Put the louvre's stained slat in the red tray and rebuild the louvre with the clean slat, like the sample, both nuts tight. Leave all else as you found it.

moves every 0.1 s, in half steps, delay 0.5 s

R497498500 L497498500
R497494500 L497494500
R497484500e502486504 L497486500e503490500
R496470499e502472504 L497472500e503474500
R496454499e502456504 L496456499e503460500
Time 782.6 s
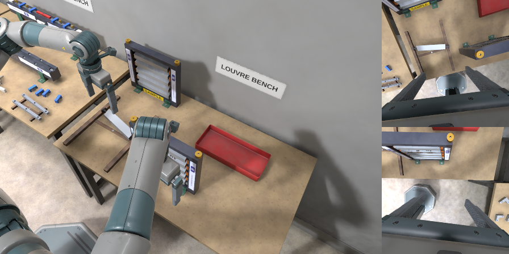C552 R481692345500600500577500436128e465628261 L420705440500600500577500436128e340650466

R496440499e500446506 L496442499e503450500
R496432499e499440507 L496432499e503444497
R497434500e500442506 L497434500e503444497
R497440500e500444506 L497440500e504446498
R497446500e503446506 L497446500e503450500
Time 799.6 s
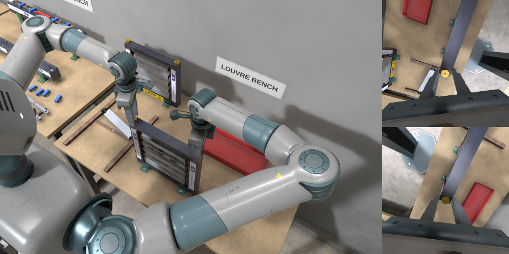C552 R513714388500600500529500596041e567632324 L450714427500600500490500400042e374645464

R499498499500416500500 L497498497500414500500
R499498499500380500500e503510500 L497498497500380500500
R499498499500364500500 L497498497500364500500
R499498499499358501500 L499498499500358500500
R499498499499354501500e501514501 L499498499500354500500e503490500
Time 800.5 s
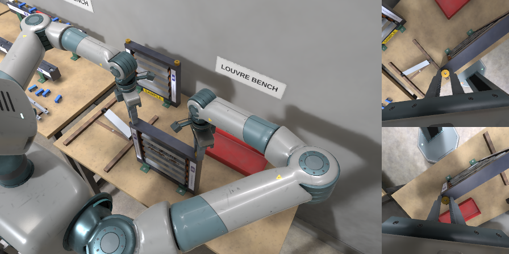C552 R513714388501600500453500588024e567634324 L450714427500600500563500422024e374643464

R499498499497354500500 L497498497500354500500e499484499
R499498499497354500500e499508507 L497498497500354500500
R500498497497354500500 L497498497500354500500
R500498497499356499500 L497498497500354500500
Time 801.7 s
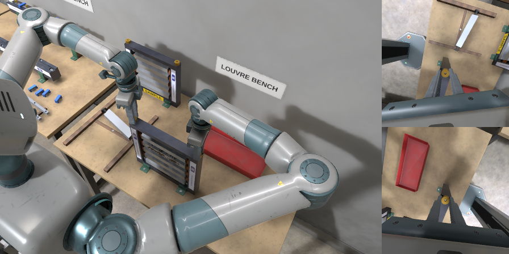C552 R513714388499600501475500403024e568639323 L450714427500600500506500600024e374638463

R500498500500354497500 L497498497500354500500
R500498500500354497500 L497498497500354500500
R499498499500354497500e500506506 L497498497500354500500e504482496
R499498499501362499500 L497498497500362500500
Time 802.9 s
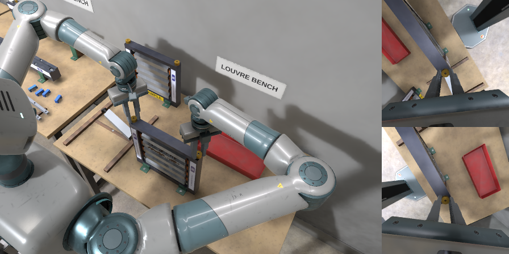C552 R513714388500600499593500536024e568643324 L450714427500600500416500446024e374630462

R499498499501622499500 L497498497500624500500
R499498499501636499500 L499500499500638500500e503516503
R497498500501642499500 L500498500500642500500
R497498500500646500500e499488501 L500498500500644500500
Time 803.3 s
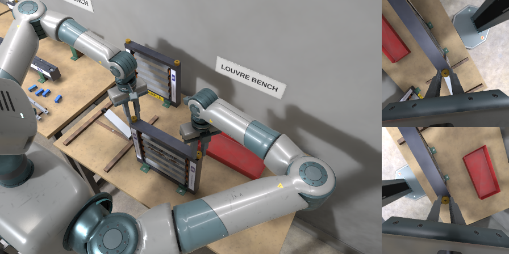C552 R513714388500600500594500533034e568643324 L450714427500600500414500449033e374630462

R499498499500646500500 L499498499500644500500
R499498499500646500500 L497500497500646500500e500514503
R499498499501646499500 L497498497500646500500
R499498499501646499500 L499498499500646500500
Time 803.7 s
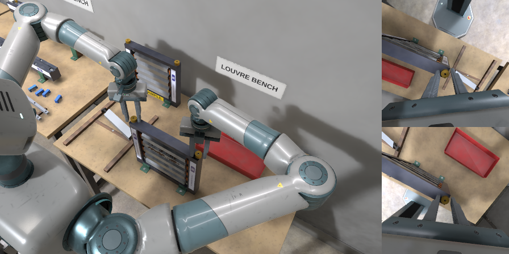C552 R513714388500600500596500471034e568642324 L450714427500600500401500510034e374633462

R497500497501646499500e500492500 L499498499500646500500
R499498499503644500500 L499498499500646500500
R499498499503644500500 L499498499499644499500e497516503
R499498499503646500500 L499500499499644499500
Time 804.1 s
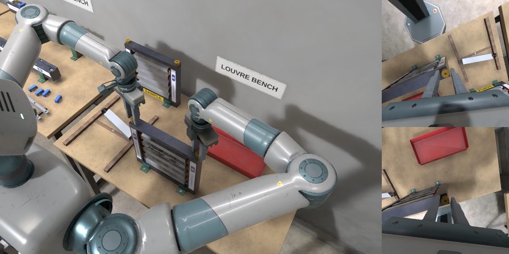C552 R513714388500600500533499406034e568640324 L450714427500600500449500586034e374635463

R497498497500646500500e497490503 L497498500500644500500
R497498497500646500500 L499498499500646500500
R499498499500646500500 L499498499500646500500e501510501
R499498499501646499500 L499500499500646500500
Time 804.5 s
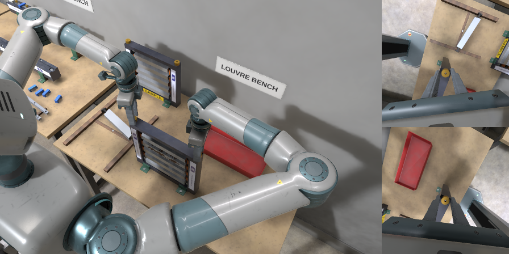C552 R513714388501600500462500407034e568639324 L450714427500600500520500598034e374637463

R499498499501646499500e497488503 L499498499500646500500
R497498500501644499500 L497498497500646500500
R497498500501644499500 L497498497500646500500
R499498499500646500500e497488503 L497500497500646500500e499512501
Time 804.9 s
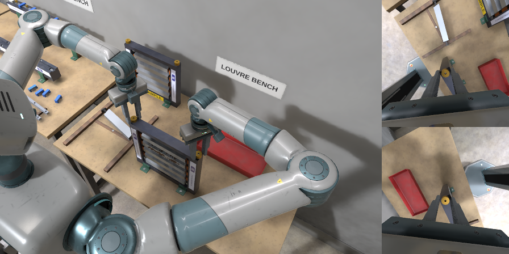C552 R513714388500600500403500476034e568637324 L450714427500600500591500542034e374640463

R499498499500646500500 L499500499500646500500
R499498499501646499500 L499498499500644500500
R497498497501646499500e497488503 L499498499500644500500e501510501
R497498497501638499500 L499498499500638500500
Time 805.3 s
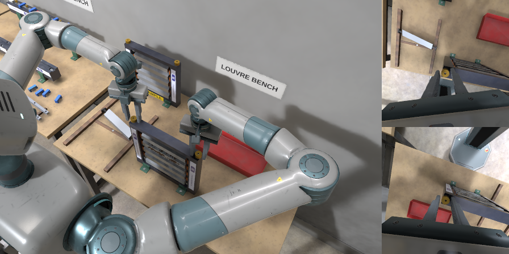C552 R513714388501600500412501547034e567635324 L450713427500600500596500471034e374641464

R497498497500600500500 L497498500500600500500
hold
hold
L499498499501506499500
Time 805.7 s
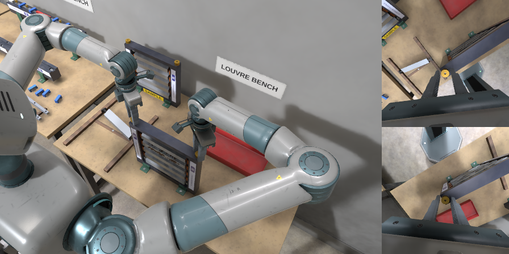C552 R513714388500600500475500597034e567633324 L450714427500600500543500410034e374644464

hold
R499498499
hold
R499498499501478499466 L499498499500476500466
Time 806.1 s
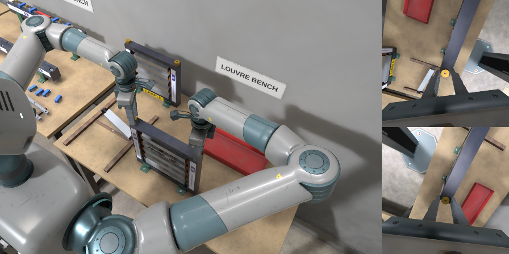C552 R513714388500600499529500596034e567632324 L450714427500600500491500400034e374645464

R499498499500436500500 L499500499500436500500
R499498499500396500500e501508501 L499500499500396500500e501492499
R499498499500370500500 L499500499500370500500
R499498499500360500500 L499500499500360500500
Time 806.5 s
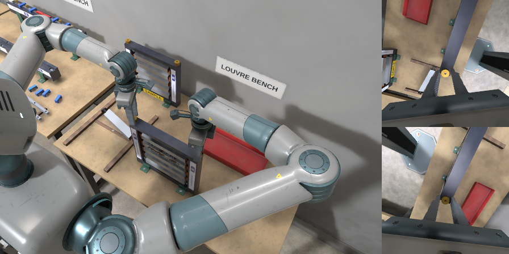C552 R513714388500600499529501596034e567632324 L450714427500600500490500401034e374645464

R499498499500356500500e501512501 L499500499500356500500
R499498499499356501500 L499500499500356500500
R499498499499356501500 L499500499500354500500e501488499
R499498499499354501500 L499500499500354500500
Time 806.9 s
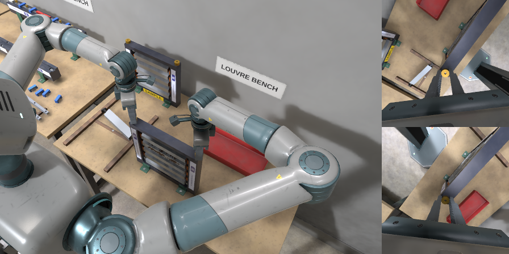C552 R513714388501600500482500598024e567633324 L450714427500600500537500407024e374644464

R499498499497354500500e500510506 L499500499500354500500
R499498499497354500500 L499500499500354500500
R499498499497354500500 L499500499500354500500
R499498499497354500500e500508506 L497500497500354500500e499486499
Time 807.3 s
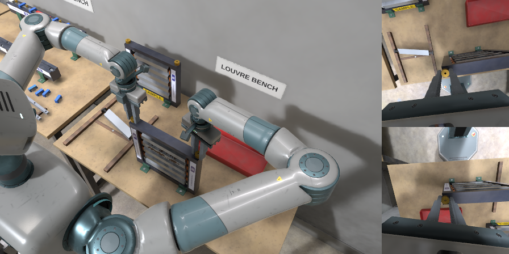C552 R513714388500600500421500562024e567634324 L450713427500600500589500454024e374643464

R500498497499354499500 L497500497500354500500
R500498497499354499500 L497500497500354500500
R500498497499354499500e498510509 L497500497500354500500
R500498497499354499500 L497500497500356500500
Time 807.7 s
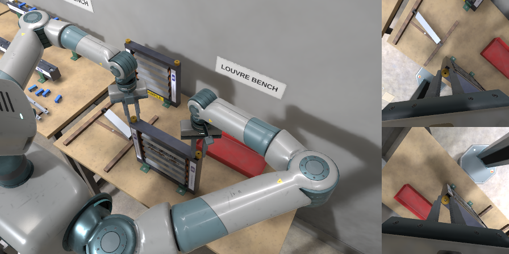C552 R513714388500600501404500473024e568637324 L450713427500600500589500545024e374640463

R500498497499356499500 L497500497500356500500e499486499
R500498497499356499500e496508510 L497500497500354500500
R499498499499354499500 L497500497500354500500
R499498499500354497500 L497500497500354500500
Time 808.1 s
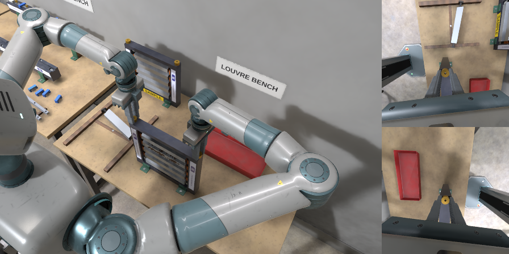C552 R513714388500600501446500416024e568638323 L450713427500600500536500593024e374638463

R500498500500354497500e499506507 L497500497500354500500
R500498500500354497500 L497500497500354500500
R500498500500354497500 L497500497500354500500e500484497
R500498500500354497500 L497500497500354500500
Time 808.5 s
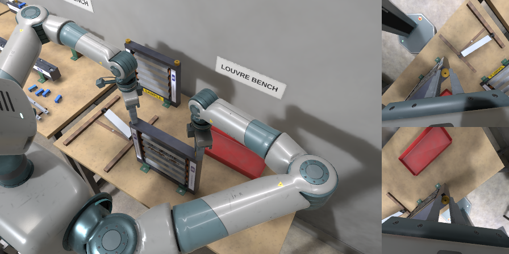C552 R513713388499600500526501403024e568640323 L450713427500600500456500590024e374636463

R500498500500354497500e499508507 L497500497500356500500
R499498499501380499500 L498500496500380500500
R499498499501424499500 L498500496500424500500
hold
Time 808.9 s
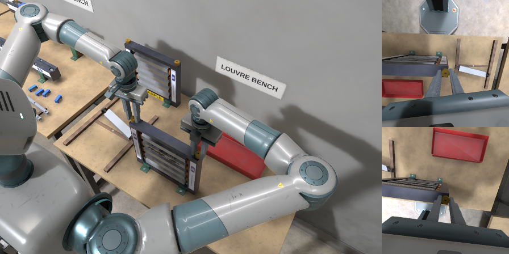C552 R513713388499600500589501455024e568641324 L450713427500600500404500527024e374634462

hold
hold
hold
R499498499501542499510 L498500496500544500510
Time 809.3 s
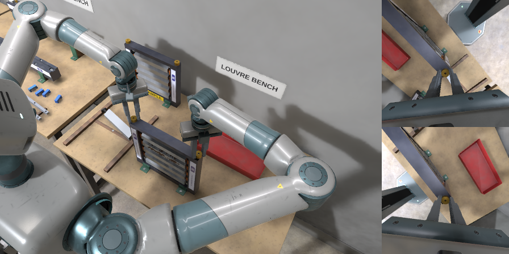C552 R513713388500600500595500533024e569643324 L450713427500600500414500450024e374630462

R499498499501586499500e499492501 L498500496500588500500
R499498499501622499500 L497500497500624500500e499516504
R499498499501636499500 L499498499501638499500
R497498500500642500500 L499496499500642497500
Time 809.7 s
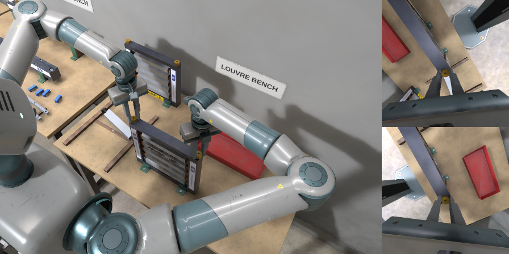C552 R513713388500600500593500537024e569643324 L450713427500600500416500445024e374630462

R497500500500644500500e497496506 L499498499499644499500
R499500499500646500500 L497498500500644500500
R499498499501646499500e499490501 L497498500500646500500e501512501
R499498499501646499500 L499498499500646500500
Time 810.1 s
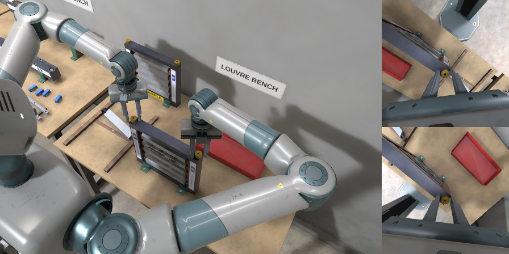C552 R513713388500600500600500491034e568642324 L450714427499600500401499490034e374632462

R497496497501646499500e499488501 L499498499500646500500
R497498497500646500500 L499498499500646500500
R499498499501646501500 L499498499500646500500
R499498499503646500500e497492500 L499500499500646500500e500516503
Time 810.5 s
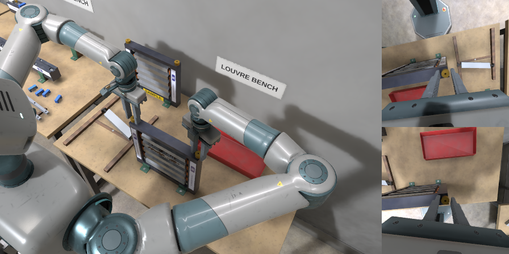C552 R513714388500600500561500421034e568641324 L450713427500600500425500566034e374635463

R499498499501646499500 L499500499500644500500
R499498499501646499500 L499498499500644500500
R499498499500644500500e497488503 L497498497500646500500e497512503
R499498499501644499500 L499498499500646500500
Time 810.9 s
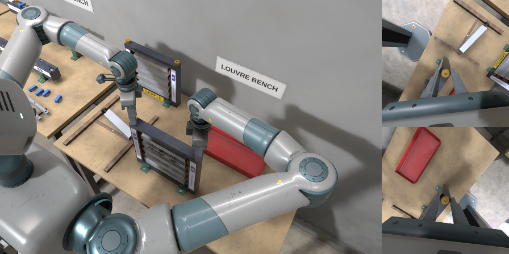C552 R513713388500600499482500402034e568639324 L450713427500600500499500600034e374636463

R499498499501646499500 L499500499500646500500
R497498497501646499500e497490503 L499500499500646500500
R499498499503646500500 L499498499500646500500
R497498500503646500500 L497498497500644500500e499510501
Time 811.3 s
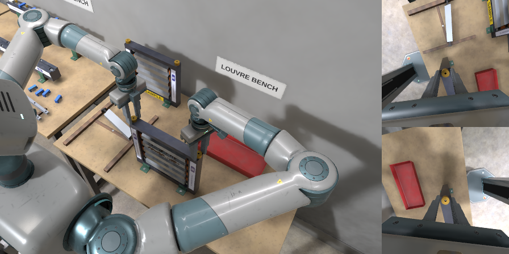C552 R513713388500600500415500447034e568638324 L450713427500600500573500568034e374639463

R499498499500646500500e497490503 L497498497500644500500
R497498497500646500500 L497498497500646500500
R499498499500644500500 L499498499500646500500
R499498499501644499500e497488503 L499500499500646500500
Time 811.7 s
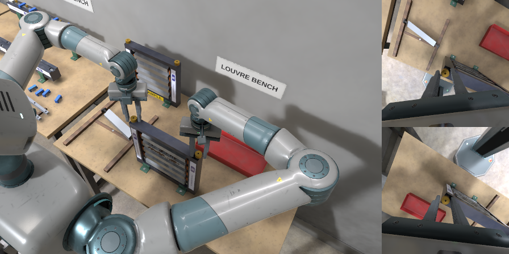C552 R513713388501600500404501528034e567636324 L450713427500600500600500491034e374641464

R499498499501638499500 L497498500500638500500
R497498497500600500500 L499498499500600500500
R497500497500556500500 L499498499
hold
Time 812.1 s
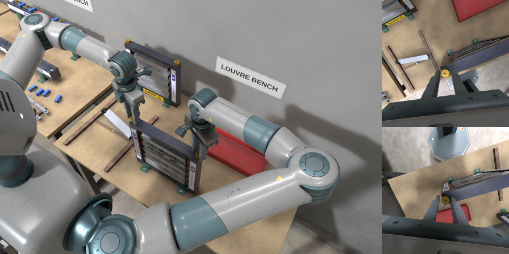C552 R513713388500600500456500590034e567634324 L450713427500600500561500420034e374643464

hold
hold
hold
R499498499500456500466 L499498499500458500466e501490499
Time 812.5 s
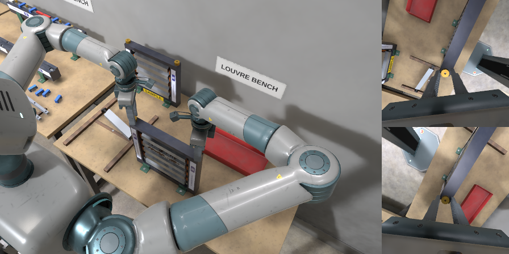C552 R513713388500600500527500596034e567632324 L450713427500600499492499400034e374645464

R499498499500412500500e499506504 L499498499500414500500
R499498499500376500500 L499498499500378500500
R499498499500364500500 L497498497500362500500
R499498499500358500500e500508503 L497498497500358500500
R499498499500356500500 L497498497500356500500
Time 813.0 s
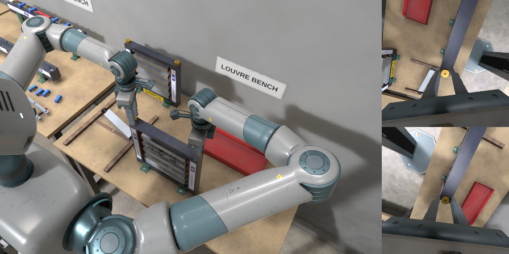C552 R513714388500600500529500596034e567632324 L450713427500600500490500401034e374645464

R499498499497354500500 L497498497500354500500
R499498499497354500500 L497498497500354500500e501488499
R499498499497354500500 L497498497500354500500
R499498499499354499500e502512504 L497498497500354500500
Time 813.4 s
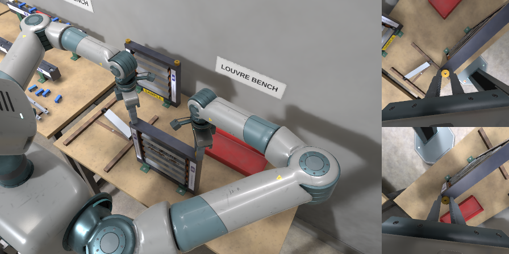C552 R513713388500600500472500596025e567633324 L450713427500600500546500411024e374643464

R500498497499354499500 L497498497500354500500
R500498497499354499500 L497498497500354500500e501490499
R500498497499354499500 L497498497500354500500
R500498497499354499500e499508507 L497498497500354500500e500484497
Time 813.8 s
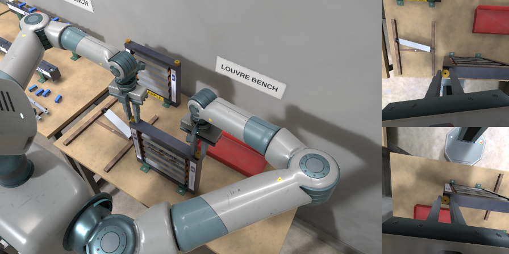C552 R513713388500600500410500544025e567635324 L450713427500600500596500474024e373642464

R500498497499354499500 L497498497500354500500
R500498497499356499500 L497498497500354500500
R500498497499356499500e499508507 L497498497500354500500
R500498497499354499500 L497498497500354500500
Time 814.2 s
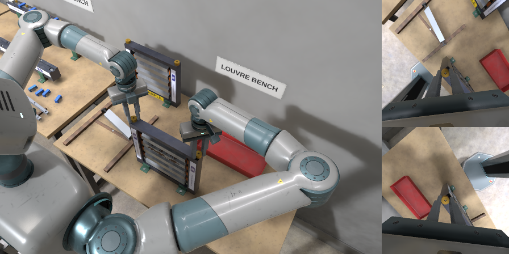C552 R513713388500600501411500454025e568638323 L450713427500600500578500562024e374639463

R499498499499354499500 L497498497500354500500e499484499
R499498499500354497500 L497498497500356500500
R500498500500354497500e499506507 L497498497500356500500
R500498500500354497500 L497498497500354500500
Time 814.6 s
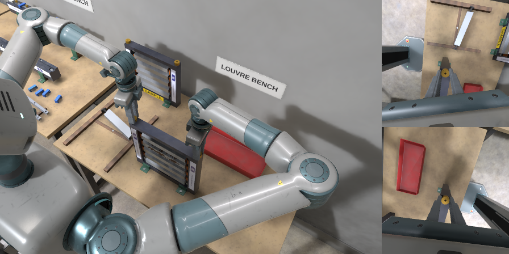C552 R513713388499600500465500406025e568639323 L450713427500600500516500599024e374637463

R500498500500354497500 L497498497500354500500e500482497
R500498500500354497500 L497498497500354500500
R500498500500354500500e500506503 L497498497500354500500
R499498499500362500500 L497498497500362500500
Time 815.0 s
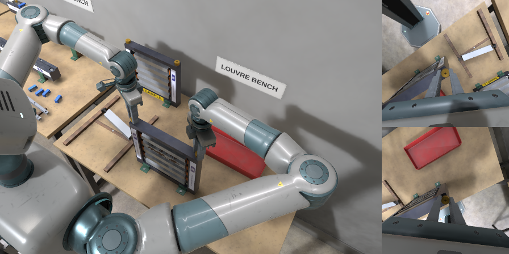C552 R513713388499600500546500411025e568641324 L450713427500600500438500578024e374635463

R499498499501400499500 L497498497500400500500
hold
hold
hold
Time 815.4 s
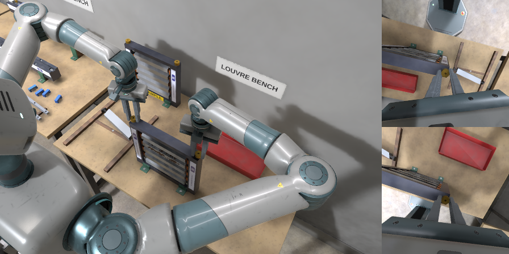C552 R513713388500600500597500474025e568642324 L450713427500600500400500507024e374632462

hold
hold
R499498499501542499510 L497498497500542500510
R499498499501586499500 L497498497500586500500
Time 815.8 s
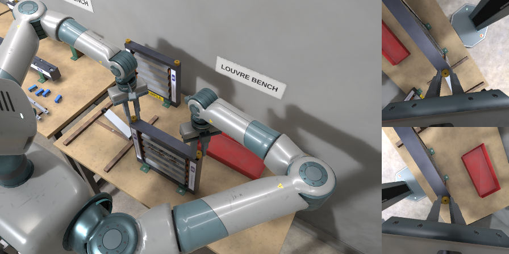C552 R513713388500600500594500535025e568643324 L450713427500600500415500447024e374630462

R499498499501622499500e497492503 L499498499500622500500e499514504
R499498499500636500500 L499500499500638500500
R497498500500642500500 L500498500500644500500
R497498500500646500500e497490503 L499498499500644500500e499518504
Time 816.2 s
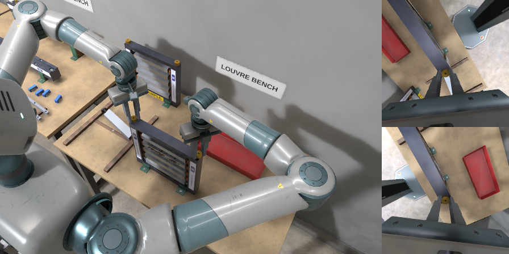C552 R513713388500600500593500537025e568643324 L450713427500600500416500445024e374630462

R499498499501646499500 L499498499500644500500
R499498499501646499500 L499498499499646499500
R497498497501646499500e499492501 L497498497499646499500e497516503
R499498499501646501500 L499498499500646500500
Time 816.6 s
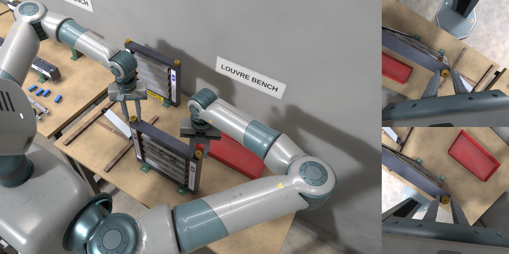C552 R513713388500600500598500481035e568642324 L450713427500600500400500500034e374632462

R499498499501646501500 L499498499500646500500
R499498499500646500500e499490501 L499500499500646500500e500516503
R499498499501644499500 L499500499500646500500
R497498500501644499500 L497500500500644500500
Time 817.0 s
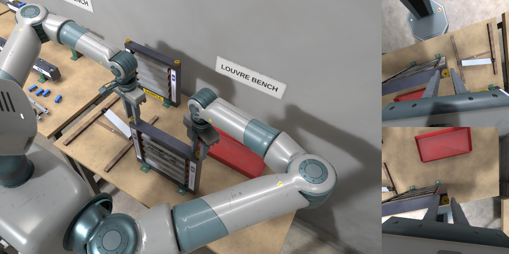C552 R513713388501600500552499415035e568640324 L450713427500600500432500574034e374635463

R496498499501646499500e499490501 L497498497500644500500e500514503
R497498497501646499500 L499498499500644500500
R499498499500646500500 L499498499500646500500
R499498499500646500500e499488501 L499498499500646500500e501514501
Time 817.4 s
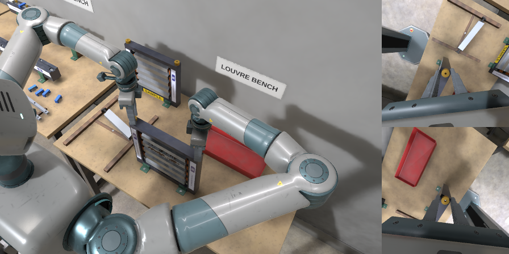C552 R513713388500600500472500404035e568639324 L450713427500600500509500600034e374637463

R499498499501646499500 L499498499500646500500
R499498499501646499500 L497498497500646500500
R497498497501644499500e499490501 L497500497500646500500e503514500
R499498499501644499500 L497500497500646500500
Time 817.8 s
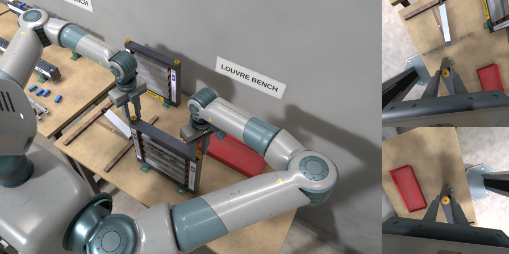C552 R513713388501600500410500456035e568637324 L450713427500600500580500560034e374639463

R499498499501646499500 L499498499500646500500
R499498499501646499500e496488502 L499498499500646500500e502510504
R499498499503646500500 L499498499500644500500
R497498497501638501500 L499498499500638500500
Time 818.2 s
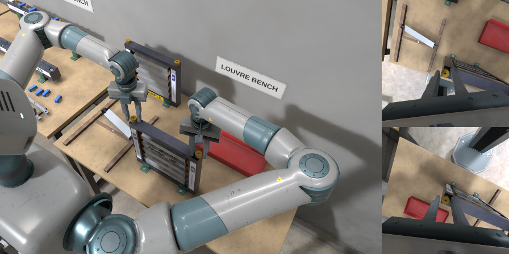C552 R513713388500600500407501538035e567635324 L450713427500600500598500481034e374642464

R497498497500600500500e497490503 L499498499500598500500
L499498499500554500500
hold
hold
